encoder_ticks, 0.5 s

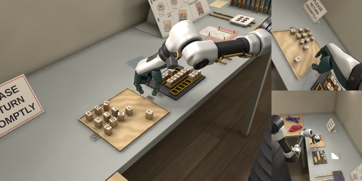R joints 0 12 98 -13 -70 44, 430 -361 64, 0 0 -100, 77 -63 0, 13, tips 15 27 124, 15 67 125, 7 43 73, -10 40 66, -22 39 59. Torso joints 456. Base. Camera 737 274 604, -31 -74 -60, -91 41 -3
2045,2186,3163,1903,1252,2547,13,15,27,124,15,67,125,7,43,73,-10,40,66,-22,39,59,456,0,0,2048

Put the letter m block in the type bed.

2235,2144,2938,1961,1354,2348,14,15,27,124,15,67,125,7,44,74,-10,40,66,-21,39,59,456,0,0,2048
